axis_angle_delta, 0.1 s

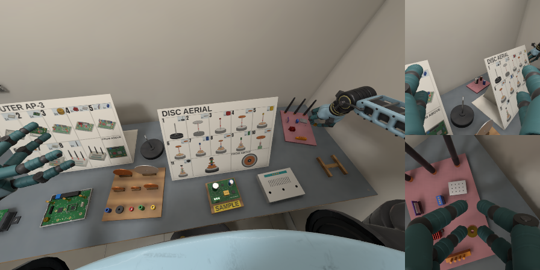R 495 -610 939, 35 -25 -90, -59 -81 0, 10, tips 19 -13 131, 19 13 131, -19 14 131, -19 -14 131. L 339 300 1181, 71 -70 -7, -70 -71 7, 112, tips 19 66 131, 19 -66 131, -19 -66 131, -19 66 131. Base. Camera 124 -12 1457, 57 -8 -81, -14 -99 0

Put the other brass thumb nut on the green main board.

right position: 0.0 0.2 8.9; rotation: 0.40 0.47 0.79 1.6; gripper: 1.0; thumb: 0.0 0.0 0.0; index: 0.0 0.0 0.0; middle: 0.0 -0.4 -0.1; ring: 0.0 0.4 -0.2
left position: 0.0 0.0 0.0
base: 0.0 0.0 0.0
